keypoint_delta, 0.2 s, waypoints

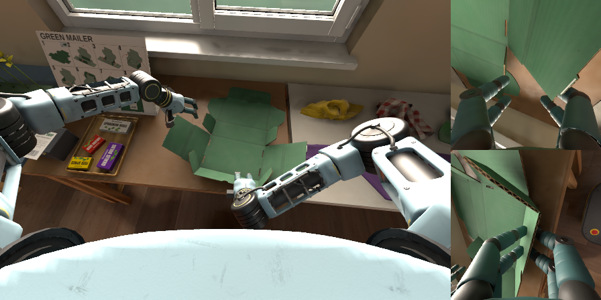R 58 619 196, 1 82 57, -2 57 -82, 0, tips 19 -4 130, 19 10 131, -19 4 129, -19 -10 130. L -146 567 460, 35 89 29, -93 35 4, 50, tips 19 33 131, 19 -33 131, -19 -33 131, -19 33 131. Base. Head 0 62. Camera 1444, 0 88 47, 100 0 0

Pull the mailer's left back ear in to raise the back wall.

R500500500499500500499500500t499506497i500476485m500488494r500525484 L497500501504498501496501501t500499500i500500500m500499500r500500500 B500500500 E499500
